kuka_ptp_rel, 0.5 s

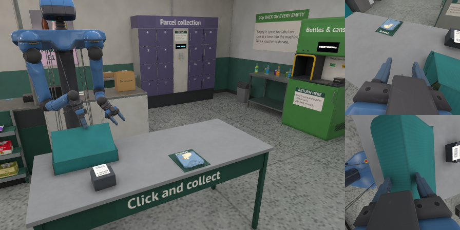R joints -36 2 114 1 -98 -54, 416 36 215, 24 20 -95, 97 -2 24, 66. L joints -7 -25 122 -36 -53 30, 442 278 214, 73 39 -56, 32 -92 -22, 57. Torso joints 837. Base. Camera 2018 -93 830, -84 43 -34, 46 89 -1

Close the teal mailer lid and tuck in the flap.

R: PTP_REL {A1 -2.46, A2 -4.16, A3 -0.33, A4 -3.04, A5 7.50, A6 1.36}
R: GRIP(66.2)
L: PTP_REL {A1 7.01, A2 16.33, A3 -4.68, A4 19.01, A5 -18.67, A6 -23.07}
L: GRIP(68.7)
